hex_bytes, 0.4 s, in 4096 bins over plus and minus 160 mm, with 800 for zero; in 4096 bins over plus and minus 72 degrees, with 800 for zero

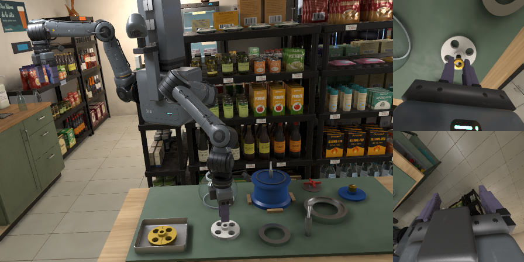R -689 207 1390, 0 100 0, -85 0 52, 94. L 49 639 895, 0 100 0, 12 0 -99, 23. Base. Camera 716, -2 34 94, 100 7 0

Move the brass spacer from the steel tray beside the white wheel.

80080080080080080000080C7FD851800800800DA0800800800
